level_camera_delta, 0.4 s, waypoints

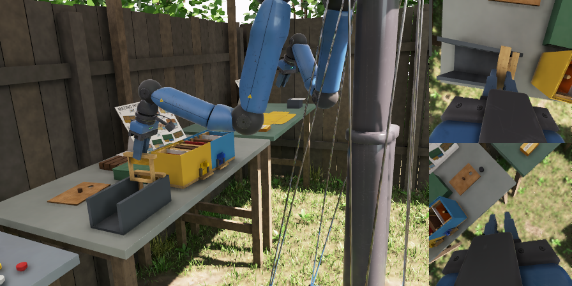R 314 162 1709, -27 85 46, 86 0 51, 19. L -271 316 1125, -28 95 13, 43 0 90, 19. Base. Camera 505, -1 25 97, 100 6 0

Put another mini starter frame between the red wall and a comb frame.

R500500500 L516434535500500500481 B500500500
